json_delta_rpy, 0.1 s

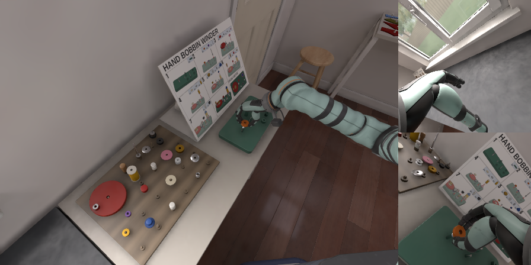R 186 -581 76, 0 0 -100, 78 -62 0, 23, tips 13 21 104, 20 56 105, 5 57 105. L 538 159 318, 0 0 -100, -100 0 0, 81, tips 13 10 103, 18 -89 104, 3 -90 105. Base. Camera 402 -136 612, -7 -60 -79, -100 8 3

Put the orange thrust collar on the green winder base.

{"right": {"position": {"x": 0.2, "y": -0.9, "z": -1.7}, "grip": 0.10}}
